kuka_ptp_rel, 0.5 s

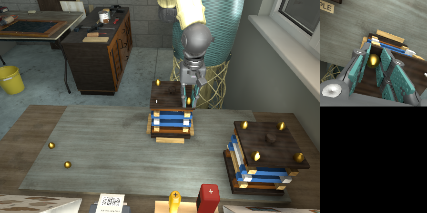R joints 148 4 17 110 -18 -41 20, 691 -105 1046, 1 0 -100, 10 -100 0, 23. Torso joints 642. Base. Camera 1261 -151 1514, -74 -8 -67, -11 99 0

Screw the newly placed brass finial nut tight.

PTP_REL {A1 -3.69, A2 9.21, A3 8.62, A4 -0.03, A5 -16.68, A6 -5.43, A7 -35.15}
GRIP(37.5)
